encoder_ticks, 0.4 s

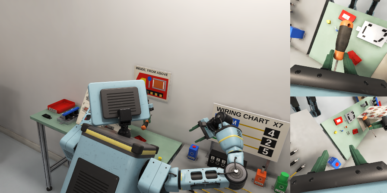R joints 151 69 -91 99 -40 88 60, 451 -284 260, 0 67 -74, 33 70 63, 61. L joints 140 26 -88 76 124 -93 66, 542 82 189, -18 -35 -92, -21 93 -31, 27. Torso joints 335. Base. Camera -698 -559 979, 81 44 -40, 50 -86 6
3769,2832,1018,3175,1589,3053,2729,61,3637,2344,1049,2916,3460,990,2795,27,335,0,0,2048

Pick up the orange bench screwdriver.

3763,2789,1038,3198,1613,2988,2782,86,3626,2409,1060,3014,3593,1107,3213,0,336,0,0,2048
